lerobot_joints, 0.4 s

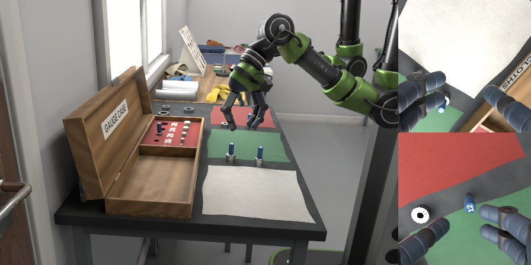R joints -24 -17 130 -27 -82 -140, 381 -142 100, 0 0 -100, -94 34 0, 30, tips 0 -24 145, 12 23 146, -12 23 146. L joints 1 -8 133 -18 -90 -157, 429 259 164, 0 0 -100, 87 50 0, 39, tips 0 29 146, 12 -28 147, -12 -28 147. Torso joints 713. Base. Camera 497 1101 464, 5 -93 -36, -100 -6 3
{"right_j1.pos": -23.7, "right_j2.pos": -17.2, "right_j3.pos": 130.0, "right_j4.pos": -26.5, "right_j5.pos": -82.2, "right_j6.pos": -140.3, "right_grip.pos": 24, "right_thumb_x.pos": 0.0, "right_thumb_y.pos": -24.2, "right_thumb_z.pos": 145.2, "right_index_x.pos": 11.5, "right_index_y.pos": 22.7, "right_index_z.pos": 146.0, "right_middle_x.pos": -11.5, "right_middle_y.pos": 22.7, "right_middle_z.pos": 146.3, "left_j1.pos": 0.7, "left_j2.pos": -7.6, "left_j3.pos": 133.5, "left_j4.pos": -18.2, "left_j5.pos": -89.9, "left_j6.pos": -156.6, "left_grip.pos": 31, "left_thumb_x.pos": 0.0, "left_thumb_y.pos": 28.6, "left_thumb_z.pos": 145.8, "left_index_x.pos": 11.5, "left_index_y.pos": -27.7, "left_index_z.pos": 146.8, "left_middle_x.pos": -11.5, "left_middle_y.pos": -27.7, "left_middle_z.pos": 146.8, "t1.pos": 713.0, "forward.pos": 0.0, "left.pos": 0.0, "turn_left.pos": 0.0}

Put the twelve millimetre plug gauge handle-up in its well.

{"right_j1.pos": -23.7, "right_j2.pos": -17.9, "right_j3.pos": 128.7, "right_j4.pos": -26.6, "right_j5.pos": -80.5, "right_j6.pos": -139.5, "right_grip.pos": 24, "right_thumb_x.pos": 0.0, "right_thumb_y.pos": -24.3, "right_thumb_z.pos": 145.2, "right_index_x.pos": 11.5, "right_index_y.pos": 22.6, "right_index_z.pos": 146.0, "right_middle_x.pos": -11.5, "right_middle_y.pos": 22.6, "right_middle_z.pos": 146.3, "left_j1.pos": 0.7, "left_j2.pos": -7.7, "left_j3.pos": 133.5, "left_j4.pos": -18.2, "left_j5.pos": -89.9, "left_j6.pos": -156.6, "left_grip.pos": 31, "left_thumb_x.pos": 0.0, "left_thumb_y.pos": 28.8, "left_thumb_z.pos": 145.8, "left_index_x.pos": 11.5, "left_index_y.pos": -27.6, "left_index_z.pos": 146.9, "left_middle_x.pos": -11.5, "left_middle_y.pos": -27.6, "left_middle_z.pos": 146.9, "t1.pos": 713.1, "forward.pos": -0.1, "left.pos": 0.2, "turn_left.pos": 0.0}
